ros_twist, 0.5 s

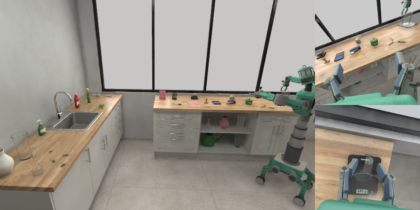R 473 -853 1069, 21 -20 -96, -72 -69 -1, 50. L 491 229 1209, 53 -79 -32, -83 -55 -4, 116. Base. Camera -328 2540 1874, 70 -62 -35, -66 -75 1

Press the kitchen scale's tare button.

right_twist: {linear: {x: -0.087, y: 0.033, z: 0.122}, angular: {x: -0.02, y: 0.00, z: -0.13}}
right_gripper: {position: 0.010}
left_twist: {linear: {x: 0.000, y: 0.000, z: 0.000}, angular: {x: 0.00, y: 0.00, z: 0.00}}
left_gripper: {position: 0.116}
cmd_vel: {linear: {x: 0.000, y: 0.000}, angular: {z: 0.000}}
